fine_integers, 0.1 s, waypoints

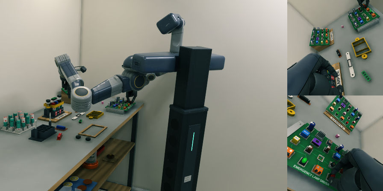R 535 -79 50, 4 -2 -100, 80 60 2, 0, tips 15 38 124, 16 58 125, 7 45 63, -10 42 56, -22 41 51. L 407 411 168, -1 0 -100, -82 58 0, 11, tips 15 -28 124, 15 -65 125, 6 -43 74, -10 -40 66, -21 -39 59. Base. Camera -1182 1041 650, 79 -56 -26, -56 -82 9
53539,-7908,5007,13894,27730,-12,0,1539,3808,12414,1636,5764,12498,650,4496,6250,-1048,4188,5631,-2188,4142,5131,40669,41095,16769,14395,-27856,-8,1071,1543,-2847,12402,1514,-6530,12543,588,-4307,7364,-967,-3993,6599,-2125,-3899,5923,0,0,0

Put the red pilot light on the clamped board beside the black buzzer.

53562,-7992,4559,13828,27884,23,45,1696,4791,12110,1764,4857,12191,648,4496,6237,-1070,4214,5602,-2147,4138,5125,40733,41096,16729,14310,-27908,19,1097,1553,-2851,12402,1564,-6482,12535,572,-4333,7384,-970,-3988,6600,-2130,-3887,5889,-6,-2,-3
